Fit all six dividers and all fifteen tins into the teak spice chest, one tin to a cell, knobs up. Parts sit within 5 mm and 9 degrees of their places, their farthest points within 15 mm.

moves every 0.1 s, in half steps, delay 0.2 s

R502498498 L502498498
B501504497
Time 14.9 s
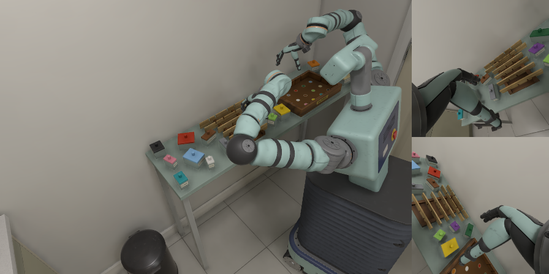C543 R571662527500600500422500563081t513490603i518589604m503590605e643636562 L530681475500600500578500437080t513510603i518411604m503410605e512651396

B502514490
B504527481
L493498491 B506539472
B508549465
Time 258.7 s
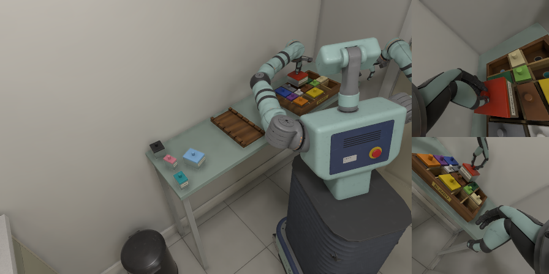C543 R675709562500600500441500581036t513515604i520564606m505563606e726712503 L600711593500600498463498407005t513469604i520450605m505452604e540675518

L497502494501490504500
L499508492501490506500
L499514494501494504500
L499516496500496502500e506504501
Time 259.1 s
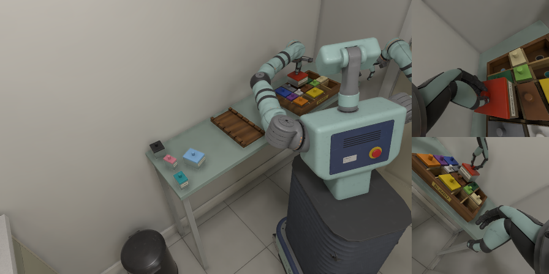C543 R675709562500600500441500581036t513515604i520564606m505563606e726712503 L600712592498600498468498405005t513469604i520450605m506452604e541675518

L499514496e506504501
L499510496e504508501
L499508496e504510501
L498504498t502485494m500505497e504508501
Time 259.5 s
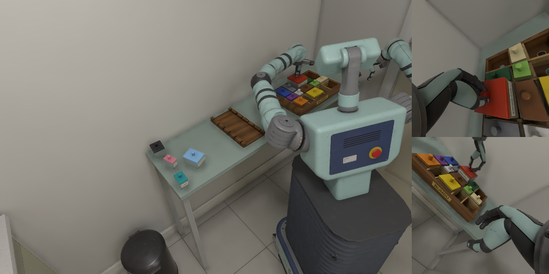C543 R675709562500600500441500581036t513515604i520564606m505563606e726712503 L600716592496600498470497405005t513469604i520450605m506452604e541675518

L498500498e504504501
hold
hold
L498494498
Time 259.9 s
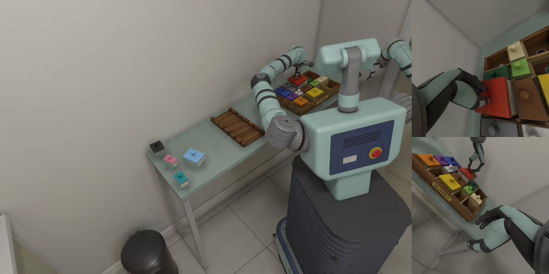C543 R675709562500600500441500581036t513515604i520564606m505563606e726712503 L600718592496600498470497405006t513470604i520451604m506453604e541676518

L499488496
L499482496
L498478498
L498478498
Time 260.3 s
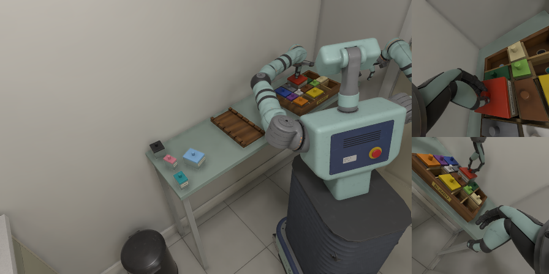C543 R675709562500600500441500581036t513515604i520564606m505563606e726712503 L600717592496600498470497405006t513470604i520451604m506453604e541675518

L499480496
L499484496
hold
hold
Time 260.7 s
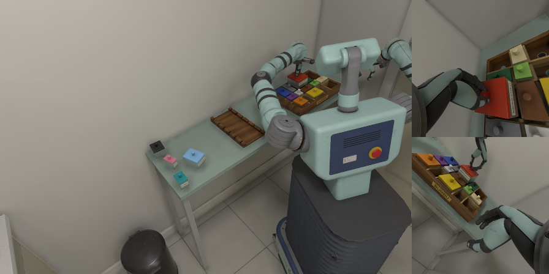C543 R675709562500600500441500581036t513515604i520564606m505563606e727712503 L600713592496600498470497405006t513470604i520451604m506453604e541673518

hold
L498502498499498504500
L500504498499494508500
L500506498499494510500
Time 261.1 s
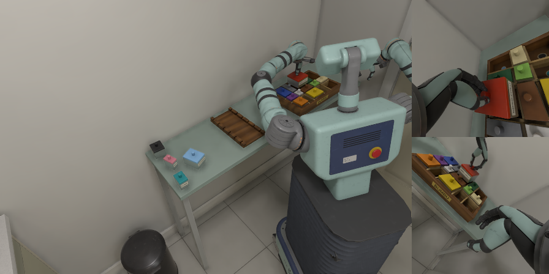C543 R675709562500600500441500581036t513515604i520564606m505563606e727712503 L600713592495600498471496404006t513470604i520451604m506453604e542673518

L501506496497494510500
L501508496
L498510498
L496512498
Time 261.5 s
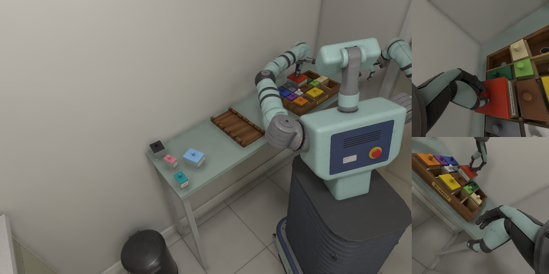C543 R675709562500600500441500581036t513515604i520564606m505563606e727712503 L600716592489599495475493403006t513470604i520451604m506453604e546673519

L499510496
L499504496
hold
hold
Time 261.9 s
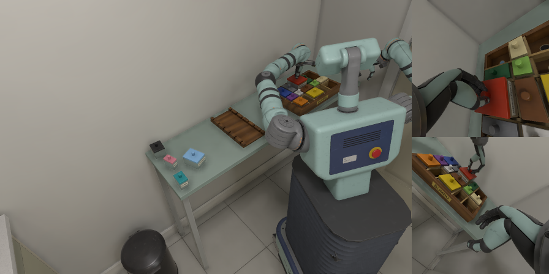C543 R675709562500600500441500581036t513515604i520564606m505563606e727712503 L600718592489599495475493403006t513470604i520451604m506453604e546675519

L499496496
L499500496
L499506496t503484494m499505498
L499508496
L499506496
